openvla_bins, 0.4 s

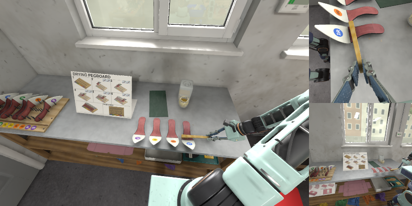R 344 210 780, -51 41 76, 6 -86 51, 13. Base. Head 6 49. Camera 763, 0 -66 -75

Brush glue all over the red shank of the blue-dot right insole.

151 129 127 128 132 127 17 128 128 128 128 128
